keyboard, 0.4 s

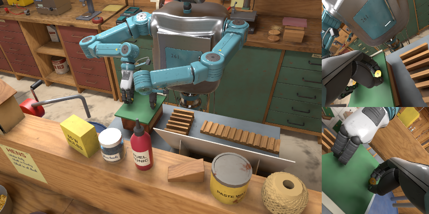R -188 715 921, 1 100 0, -28 0 -96, 21, tips 14 28 124, 24 64 125, 6 64 125. L -83 715 875, 0 100 0, -3 0 -100, 22, tips 17 -28 124, 24 -65 125, 6 -65 125. Base. Camera 835, -4 64 77, 100 6 0

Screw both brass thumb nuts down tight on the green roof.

R> d1 q38 z5 thumb 0 -2 0 index 0 2 0 middle 0 3 0 L> f1 q39 z2 thumb 0 1 -1 index 0 -1 0
